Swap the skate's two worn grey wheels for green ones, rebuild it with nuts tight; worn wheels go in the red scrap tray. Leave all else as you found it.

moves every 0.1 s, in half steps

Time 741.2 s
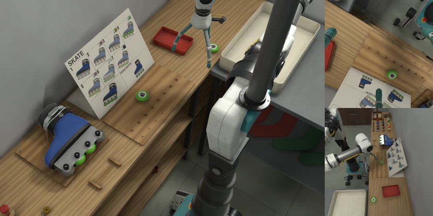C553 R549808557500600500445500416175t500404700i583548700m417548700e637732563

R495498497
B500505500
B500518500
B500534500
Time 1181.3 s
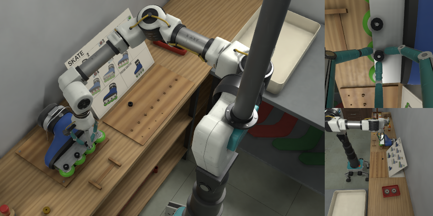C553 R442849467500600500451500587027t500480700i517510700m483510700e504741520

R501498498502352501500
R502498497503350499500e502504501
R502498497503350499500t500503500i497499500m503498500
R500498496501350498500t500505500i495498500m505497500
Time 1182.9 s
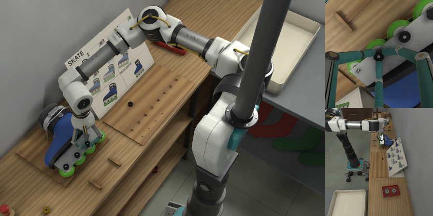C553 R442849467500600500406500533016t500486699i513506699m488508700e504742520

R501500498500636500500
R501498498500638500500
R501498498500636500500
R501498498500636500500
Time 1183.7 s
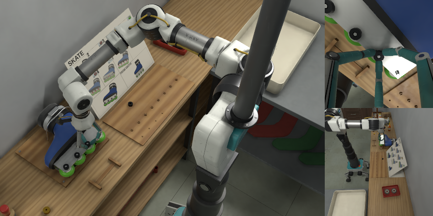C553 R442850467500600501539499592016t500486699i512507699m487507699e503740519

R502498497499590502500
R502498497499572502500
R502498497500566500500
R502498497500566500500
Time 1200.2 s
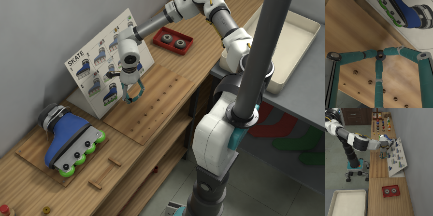C553 R480860531500600500536500593016t500489699i515509699m488507699e553740554

R491394483500414500500i486492495m511495496
R478402459501396498500m512495496
R462424431501388498500t500509497i484491494m513494495
R445458401499386497500e427486475
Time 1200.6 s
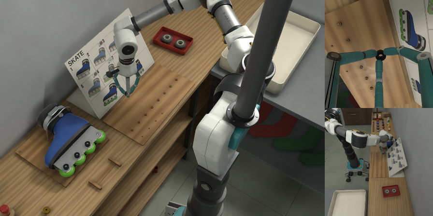C553 R477844526500600500479500598015t500489699i515509699m488508699e552732554

R431480386500388500500i485492494e405498464
R426494374500388500500e398506457
R426498371500390500500e395508449
R428498371500390500500
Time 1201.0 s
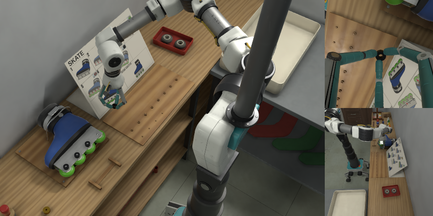C553 R465842505500600500423500563015t500489699i515509699m488508699e534732546

R429498373500392500500
R431498382499396502500
R442504395499406502500
R460512427499426502500
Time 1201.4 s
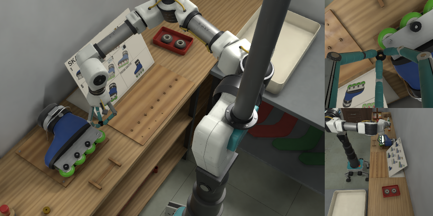C553 R453842485500600500400500506015t500489699i515509699m488508699e518735535

R479520457499448502500
R491518483499470502500
hold
hold
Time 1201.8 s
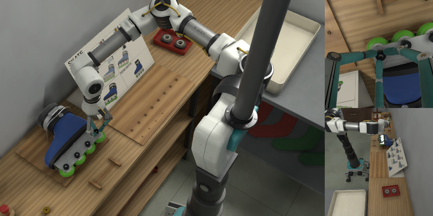C553 R450845479500600500402500481015t500489699i515509699m488508699e514738532

hold
R503500499501490498500
R504502500503480499500
R506506501503476499500
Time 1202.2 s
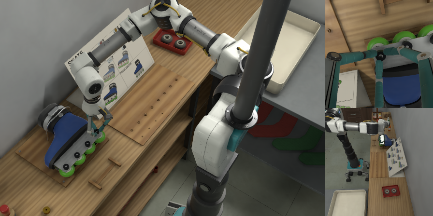C553 R451845480500600500403500476015t500489699i515509699m488508699e514738532

R506508501502476501500t501508497m513495495
R504510500500484500500
R501510498
R499508497
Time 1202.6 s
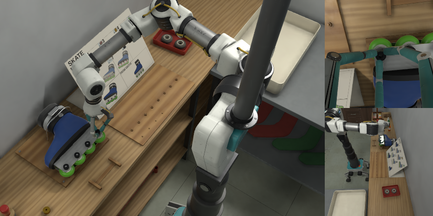C553 R451847480500600500406500466015t500489699i515509699m488508699e514739532

hold
hold
hold
R502498497500550500500
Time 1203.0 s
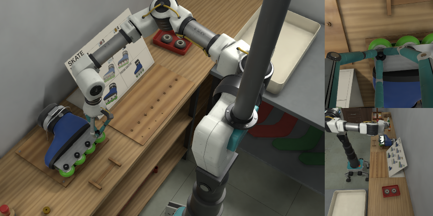C553 R451848480500600500406500466015t500489699i515509699m488508699e514740532

R503498495500600500500
R504498493502636501500t501508498i483493494m512494496e498496499
R502498492502646501500e494488494
R501498491502648501500
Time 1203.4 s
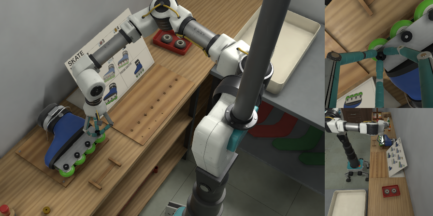C553 R452848480500600500405500532016t500489699i515508699m489509699e514739531

R500498493500648500500
R500500493500648500500
R499498495500648500500e497496498
R497498493502648501500
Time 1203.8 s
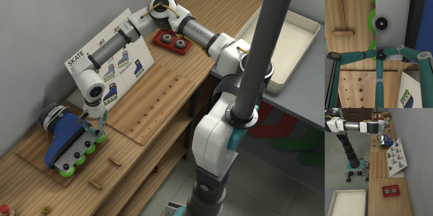C553 R451848479500600500465500594016t500489699i515508699m489509699e513738530

R498498496502648501500
R497498498502650501500
R497498498500650500500t501508497i482494494e496492495
R497498498500650500500
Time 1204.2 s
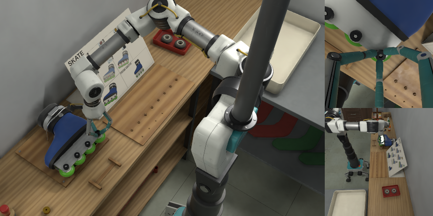C553 R450848479500600501551499586016t500489699i515508699m489508699e512736529

R497498501500648500500
R497500501502648501500
R499498502502648501500e498488496
R499498502502648501500
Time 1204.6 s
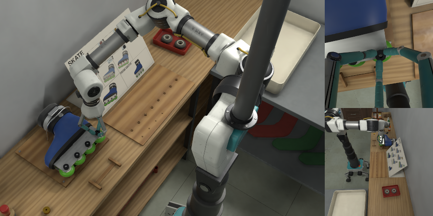C553 R450848479500600500599500514015t500489699i515509699m488508699e511734528

R501498503502648501500
R502498501502648501500
R502498501500648500500
R503498502500650500500e499484497
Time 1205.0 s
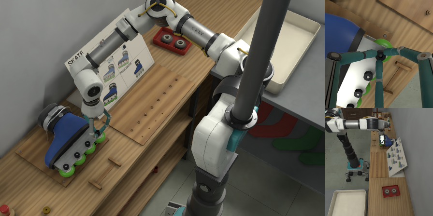C553 R450848480500600501573500432016t500489699i514509699m488508699e511732528

R504498500500650500500
R504498500502648501500
R505498499502648501500t501506499i487495496m510495497
R505498499502648501500t500502500i496498499m503498499e497482493
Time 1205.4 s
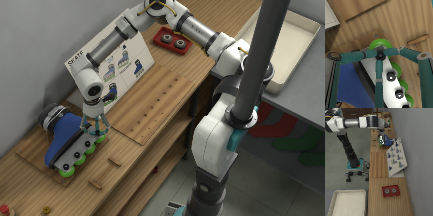C553 R450848481500600501493501400016t500489699i514509699m488508699e510729527

R507498497500632500500t500499500i501500500m499500500
R501498494500550500500i501501500m499501500
R501500491500456500500t500498500i501501500m499501500
R499498490500384500500t500498500i502502500m499501500e503516507
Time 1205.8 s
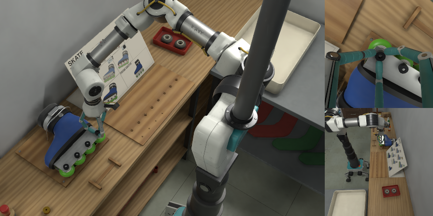C553 R451848480500600501454501411020t500486699i516510699m486509700e510727526

R500498493500358500500t500497500m498501500e503516507
R500498496500352500500t500498499i501500500m498501499
R499498497500352500500t500499499i498499500m499500500
R501498498500352500500
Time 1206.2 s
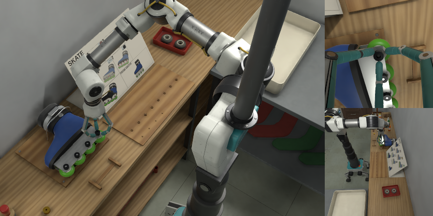C553 R451848480500600500538500407025t500483699i517511699m483510699e510730527

R499498497501352498500
R501498498501352498500t500501500
R500498496500352500500
R502498497500352500500e504514505
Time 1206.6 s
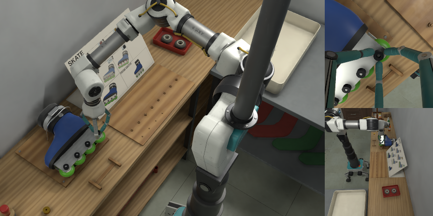C553 R451848480501600500596500471024t500483699i516510699m484510700e511733529

R501498498500352500500
R501498498500352500500
R502500497500352500500t500501500
R501498498500350500500
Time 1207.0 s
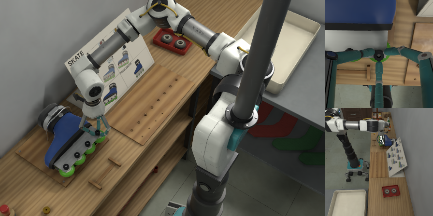C553 R451848480500600500583500556023t500484699i516510699m484510700e512735530

R501498498500350500500e502512504
R499498497500352500500
R502498497501352498500
R499496497500352500500
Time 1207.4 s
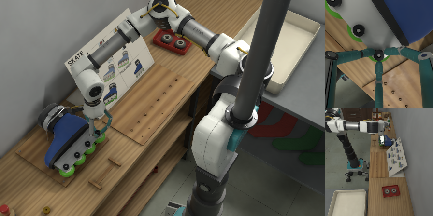C553 R451848480500600500508500600023t500484699i516510699m484510700e513737530

R501498498501352498500e502508501
R501498498498352499500
R499498497500352500500
R500500496500350500500
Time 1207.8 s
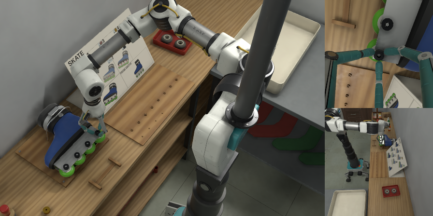C553 R451848480500600500428500569023t500484699i516510699m484510700e513739531

R502498497500350500500t500499500i499498500m502498500
R501498498501352498500i497497500m504497500
R501496498501360498500i497497500m504497500e501504503
R501498498501402498500i496498500m505497500
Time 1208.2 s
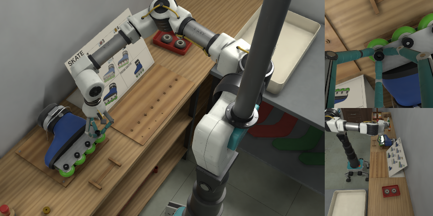C553 R451848480500600500401500488020t500483699i514508700m486508700e514740531

R501498498500448500500t500501500i498499499m503499499
Rt500506498i493496497m508496496
Rt500509497i488492495m514493494
R500498496t500509497i486492494m514493494
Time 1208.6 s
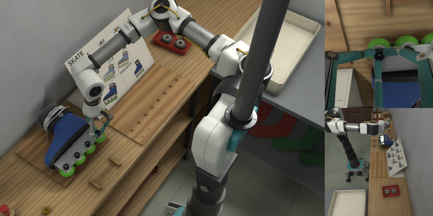C553 R451848480500600500406500465017t500486698i513508699m487506699e514740531

R500496496500508500500
R500496496500550500500i487492495m514494495
R500496496500598500500
R500496496500632500500e500496500
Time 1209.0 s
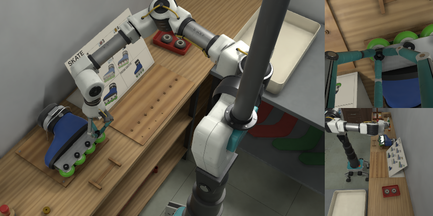C553 R451848480500600500401500490016t500486698i513507699m488506699e514740531

R500496496502644501500
R500496496502648501500
R500496496502648501500e499490497
R500496496500650500500
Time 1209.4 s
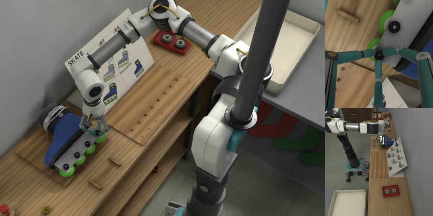C553 R451848480500600501428500570016t500486698i513507699m488506699e513739531

R499496497500648500500
R499498497501648503500i485494495e500490500
R499496497501648503500
R499496497502650501500
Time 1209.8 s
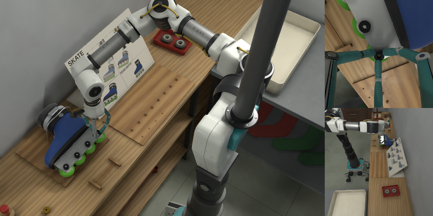C553 R451848479500600500509500600016t500486698i513508699m487506699e512737530

R501496498500650500500
R501498498500648500500e497490498
R501496498502648501500
R501496498502648501500
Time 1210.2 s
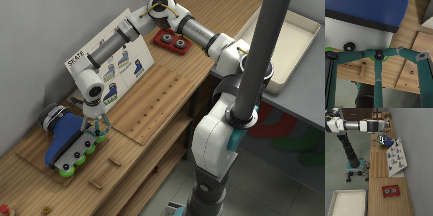C553 R451848479500600500583500556016t500486698i513508699m488506699e512735529

R501498498502650501500
R501498498500650500500
R501496498500648500500e498486496
R503496499500648500500
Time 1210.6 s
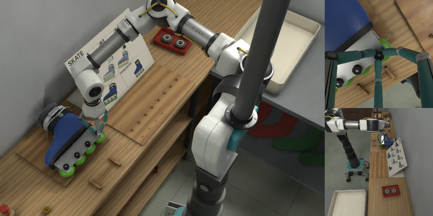C553 R450849479500600500595500470016t500486698i513508699m488506699e511734529

R503496499500648500500
R504498498500648500500
R502498497500648500500
R502496497501650498500e491480488
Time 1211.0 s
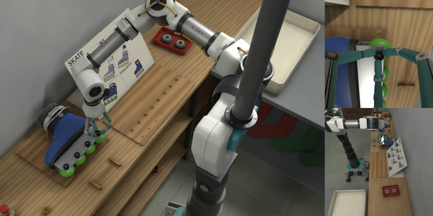C553 R450849480500600500537500407016t500486698i512508699m487505699e511731528

R502496497501650498500t500506498i490495496m511497496
R502496497500650500500t500502500i497498499m504499499
R502498497502632501500t500499500i501500500m499500500
R502496497500550500500t500499500i501501500m499500500
